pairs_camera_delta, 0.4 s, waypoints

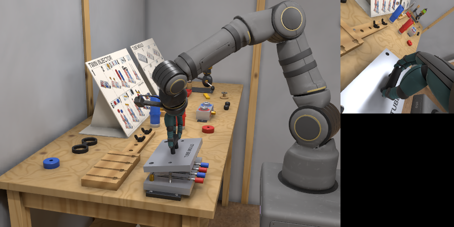R 9 69 1000, -1 96 29, 23 -28 93, 54, tips 12 7 105, 20 73 105, 5 73 105. Base. Camera 476, 2 -96 -29

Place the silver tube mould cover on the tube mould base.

position x=+0 y=+8 z=+2 rotation rx=+1.0 ry=+0.0 rz=+0.2 grip=-14 thumb thumb_x=+2 thumb_y=+36 thumb_z=-9 index index_x=-1 index_y=-20 index_z=-2 middle middle_x=+0 middle_y=-19 middle_z=-4 | base forward=+0 left=+0 turn_left=+0.0
